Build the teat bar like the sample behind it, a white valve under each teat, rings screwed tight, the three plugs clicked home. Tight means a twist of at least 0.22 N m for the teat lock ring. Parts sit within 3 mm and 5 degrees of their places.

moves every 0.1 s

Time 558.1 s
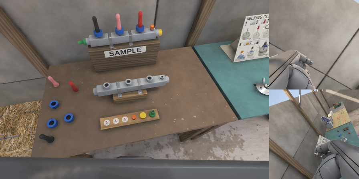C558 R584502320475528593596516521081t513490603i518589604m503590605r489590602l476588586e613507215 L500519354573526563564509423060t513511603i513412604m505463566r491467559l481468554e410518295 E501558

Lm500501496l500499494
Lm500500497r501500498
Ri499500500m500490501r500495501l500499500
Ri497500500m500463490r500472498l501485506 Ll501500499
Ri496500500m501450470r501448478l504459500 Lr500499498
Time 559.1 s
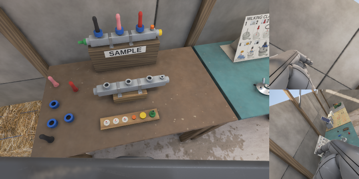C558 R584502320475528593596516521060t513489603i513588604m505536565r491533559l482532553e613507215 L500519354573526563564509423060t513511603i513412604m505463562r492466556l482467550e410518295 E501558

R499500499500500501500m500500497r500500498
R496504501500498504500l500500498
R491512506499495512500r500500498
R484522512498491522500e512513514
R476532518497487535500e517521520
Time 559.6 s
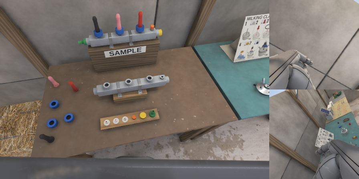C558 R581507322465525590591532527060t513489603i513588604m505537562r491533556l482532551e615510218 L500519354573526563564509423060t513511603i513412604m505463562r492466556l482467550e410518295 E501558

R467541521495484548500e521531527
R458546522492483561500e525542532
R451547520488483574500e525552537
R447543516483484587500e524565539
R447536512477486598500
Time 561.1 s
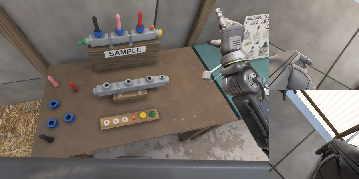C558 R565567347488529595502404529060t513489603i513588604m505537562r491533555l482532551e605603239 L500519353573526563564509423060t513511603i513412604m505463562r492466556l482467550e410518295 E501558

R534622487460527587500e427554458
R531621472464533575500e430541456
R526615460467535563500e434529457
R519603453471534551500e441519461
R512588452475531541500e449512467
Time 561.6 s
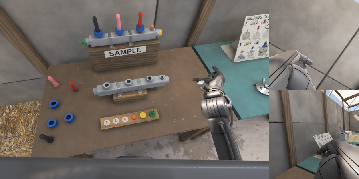C558 R576614335483557580587471539060t513489603i513588604m505537562r491533555l482532551e578620221 L500519353573526563563509423060t513511603i513412604m505463562r492466556l482467550e410518295 E501558

R507569456479527531500e459507475
R503550464484520522500e469504482
R501531476489513513500e481502490
hold
R500506494
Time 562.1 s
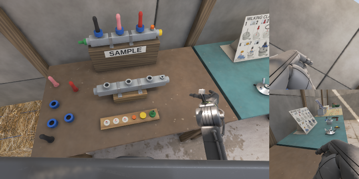C558 R577631324485567573598499521060t513489603i513588604m505537562r491533555l482532551e566622213 L500519354573526563564509423060t513511603i513412604m505463562r492466556l482467550e410518295 E501558

R500501497499501501500
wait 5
R500499499
hold
hold
L496511494t500496501i500504501
L492523489500502499500t500491501i500510501
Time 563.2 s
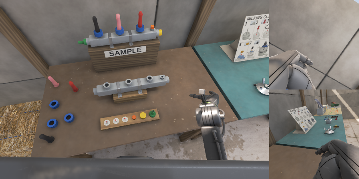C558 R577631323485567573598500520060t513489603i513588604m505537562r491533555l482532551e566622213 L500520353573526563564509423059t513510603i513414605m505463562r492466556l482467550e410518295 E501558

L487539484500504497500t500489501i500512501e479524498
L482551481501506496500t500487500i500509499e473532495
L479559479500507494500t500488500i500508499e469547494
L478562478500508494500t500498500i500499500e465562491
L478563477500508493500t501483499i501517499m500500499r500500499l500500499e465573486
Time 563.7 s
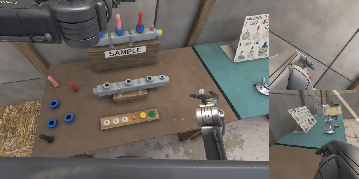C558 R577631323485567573598500520060t513489603i513588604m505537562r491533555l482532551e566622213 L493540346579522558558505419035t513493605i513428605m505463562r492466556l482467550e399533293 E501558

Re499501501 L478563477500508493500t500498500i500503500m499500500r500501500l500500499e465578477
L478563476499508493500t500497500i500503500m500500501l500500501e466578467
R500499498 L477563476499507494500m500500501l500500501e470571459
L477563475498506496500e473563452
L478562473498505497500r500499500e478553449
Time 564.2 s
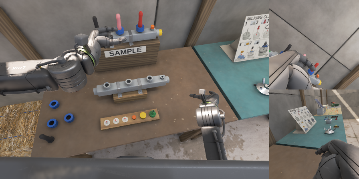C558 R577631323485567573598500520060t513489603i513588604m505537562r491533555l482532551e566622213 L484566337586515549549500413028t513489605i513433606m505463563r492467556l482467550e386563281 E501558

L479562472497503498500e481545448
L480561470496501500500e485538448
L480561469494499502500e488532449
L480560468493497504500e491527450
L480559466493495506500e494524452
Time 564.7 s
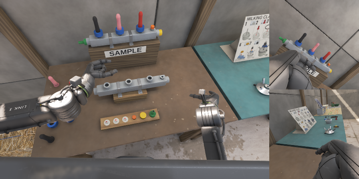C558 R577631323485567573598500520060t513489603i513588604m505537562r491533555l482532551e566622213 L476591326587517547548494413029t513489605i513433606m505463563r492466556l482467550e380579260 E501558

L480558465492494508500e497521454
L481557464491492510500e500521455
L481557464491491511500e502518459
L482557463490489513500
L482556464490488514500
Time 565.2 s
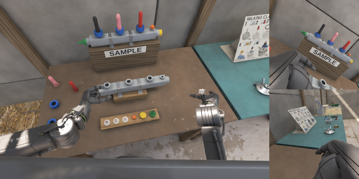C558 R577631323485567573598500520060t513489603i513588604m505537562r491533555l482532551e566622214 L467615312578534553559492419029t513489605i513433606m505463563r492466556l482467550e380587243 E501558

L483556464490488515500
L483556466490488516500e512520471
L484558467490488516500e517524463
L484559469490489516500e523527456
L486558474491490514500e527527454
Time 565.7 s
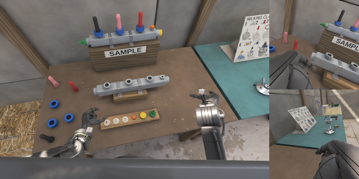C558 R577631323485567573598500520060t513489603i513588604m505537562r491533555l482532551e566622214 L460639299558557558573496431029t513489605i513433606m505463563r492466556l482467550e385596229 E501558

L489556479492491512500e529526458
L494548487494493509500e529523468
L498538495496496507500e524519481
L501523499
L501511500499499502500
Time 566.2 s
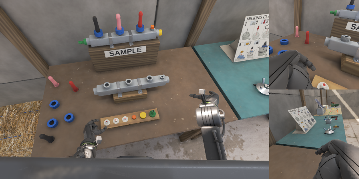C558 R577631323485567573598500520060t513489603i513588604m505537562r491533555l482532551e566622214 L457658294546568558578500438029t513489605i513433606m505463563r492466556l482467550e395604218 E501558

hold
hold
L500500500
hold
L502503503t500495500i500505500
L505508508
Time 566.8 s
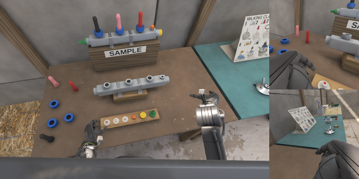C558 R577631323485567573598500520060t513489603i513588604m505537562r491533555l482532551e566622214 L457659294545568558579500438027t513488605i513434606m505463563r492466556l482467550e396605217 E501558

L507514512499500500500t500495500i500505500
L508518514t500495500i500506500
L507520512i500506500
L506519509t500496500i500506500
L504516505t500495500i500507500
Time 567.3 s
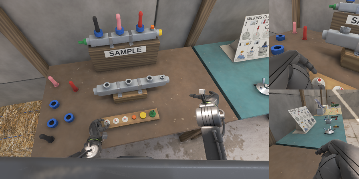C558 R577631323485567573598500520060t513489603i513588604m505537562r491533555l482532551e566622214 L460666299545568557579500438016t513481605i513442606m505463563r492466556l482467550e401610220 E501558

L503510502t499495500i500507500
L501506501t499495500i500507500
Lt500495500i501507500
Lt500495500i501507500
Lt500498500i500504499
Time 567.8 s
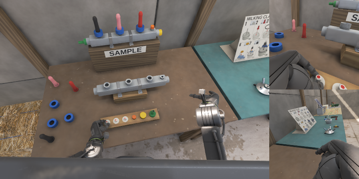C558 R577631323485567573598500520060t513489603i513588604m505537562r491533555l482532551e566622214 L460669300545568557579500438006t513475605i513450607m505463563r492466556l482467550e403611220 E501558

Lt500494498i501508497m500500499r500500499l500500499
Lt500491497i502512495m500500497r500500497l500500498
L501500499t501487496i502512495l501500498
Lt501486495i502509495m500500497l501500498
Lt501487496m500500497r500500498l501500498
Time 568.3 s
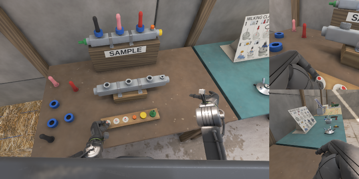C558 R577631323485567573598500520060t513489603i513588604m505537562r491533555l482532551e566622214 L460669300545569557579500438003t513475605i514454606m505463560r492466553l482467548e403611220 E501558

Lt501490497i502508496r500500498
L500498500t500496499i500505498m500500497r500500498l500500498
L500493500r500500498l500500498
L500486500m500500498r500499498
L500479499t500495499l500499499e492494502
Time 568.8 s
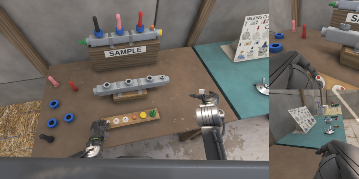C558 R577631323485567573598500520060t513489603i513588604m505537562r491533555l482532551e566622214 L460667300545569557579500438004t513474604i513453606m505463556r492466550l482467545e403611220 E501558

L500473501
L500467509
L501462520
L501459532
L502458541e499504529
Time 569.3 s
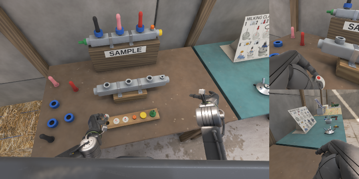C558 R577631323485567573598500520060t513489603i513588604m505537562r491533555l482532551e566622214 L460654305545569557579500439004t513474604i513453606m505463555r492465550l482466545e400609224 E501558

L503458547i501505498m500500501e502505536
L503459549e504506539
L502462552e507506541
L502466553t501493498e510505543
L501474554e512504542
